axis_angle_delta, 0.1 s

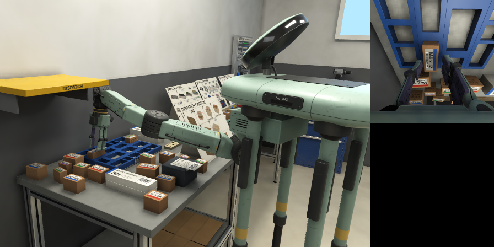R 814 325 81, -6 19 -98, -95 -30 0, 45. Base. Camera -405 926 553, 70 -67 -26, -68 -73 4

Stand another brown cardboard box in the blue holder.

position: -3.1 -0.9 1.3; rotation: -0.22 -0.60 0.77 3.2; gripper: 5.7
base: 0.0 0.0 0.0
